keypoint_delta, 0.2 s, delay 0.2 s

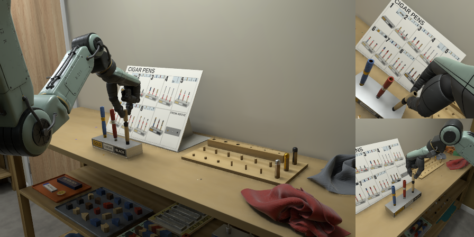R -186 260 1102, 4 100 8, 61 -8 79, 1, tips 19 43 148, 21 70 150, 9 54 75, -14 52 67. Camera 414, -1 26 97, 100 4 0

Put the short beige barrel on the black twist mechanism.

R500503500497500496503499503t500499500i500501500m500500500r500500500
